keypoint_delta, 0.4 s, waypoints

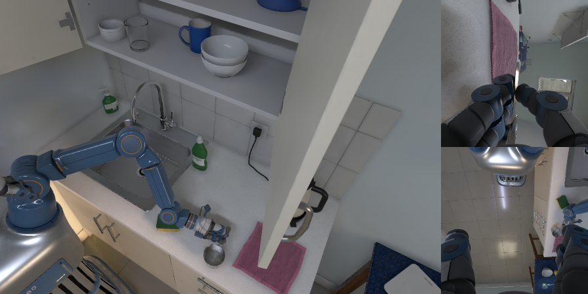R -423 518 273, 0 100 0, 61 0 80, 115, tips 0 -72 116, 15 70 117, -15 70 117. L 62 1025 476, 92 28 -26, 27 -96 -8, 0, tips 0 11 115, 16 -7 119, -15 -9 120. Camera 1112, 4 74 67, 100 -5 0

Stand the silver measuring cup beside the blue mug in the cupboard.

R499500500 L465420517507499529507499528t500488492i499508496m499513493
